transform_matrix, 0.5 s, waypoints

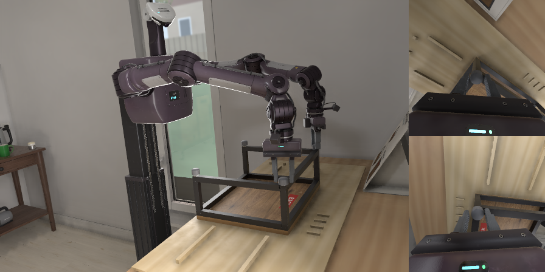R 652 -206 196, 0 0 -100, -98 -21 0, 36. L 646 212 195, 0 -1 -100, 53 -85 0, 36. Base. Camera 996 -1176 564, -53 83 -21, 85 52 -9
right matrix: 0.213 -0.977 0.000 0.652 -0.977 -0.213 -0.003 -0.206 0.002 0.001 -1.000 0.196; gripper: 0.036
left matrix: 0.850 0.526 -0.001 0.646 0.526 -0.850 -0.006 0.212 -0.004 0.005 -1.000 0.195; gripper: 0.036
base: 0.000 0.000 0.000

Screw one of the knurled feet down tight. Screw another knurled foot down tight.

right matrix: 0.946 -0.324 0.001 0.651 -0.324 -0.946 -0.003 -0.207 0.002 0.003 -1.000 0.196
left matrix: -0.021 1.000 -0.001 0.646 1.000 0.021 -0.005 0.212 -0.005 -0.001 -1.000 0.196
